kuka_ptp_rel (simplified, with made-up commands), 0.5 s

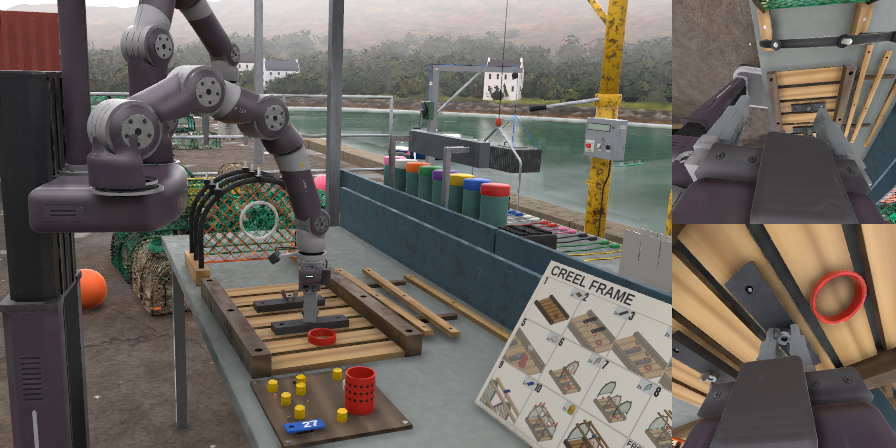R joints -32 65 32 61 1 23 42, 425 44 47, -1 0 -100, -18 -98 0, 19. L joints 52 0 8 126 0 47 36, 231 406 418, 0 0 -100, 100 -4 0, 94. Torso joints 828. Base. Camera 258 -1454 591, 14 97 -21, 99 -14 2

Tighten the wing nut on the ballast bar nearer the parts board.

R: PTP_REL {A1 -0.01, A2 0.21, A3 -0.38, A4 0.20, A5 -0.25, A6 0.09, A7 60.27}
R: GRIP(0.0)
L: PTP_REL {A1 -0.07, A2 -0.11, A3 0.00, A4 0.09, A5 -0.02, A6 0.00, A7 0.08}
